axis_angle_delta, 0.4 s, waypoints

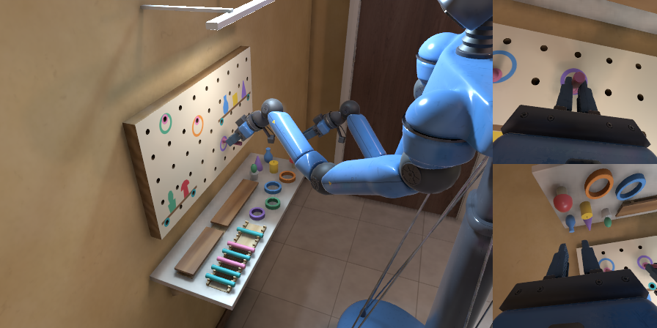R 512 -401 179, 76 0 -65, 0 100 0, 27. L 725 -139 257, 74 1 -68, 0 100 1, 14. Base. Camera 143 951 949, 36 -76 -54, -91 -41 -5

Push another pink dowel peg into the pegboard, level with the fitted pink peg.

right position: 0.1 0.0 -0.1; rotation: 0.13 0.99 -0.01 0.1
left position: 0.0 0.0 0.0; rotation: -0.51 -0.63 -0.59 0.9; gripper: 2.7
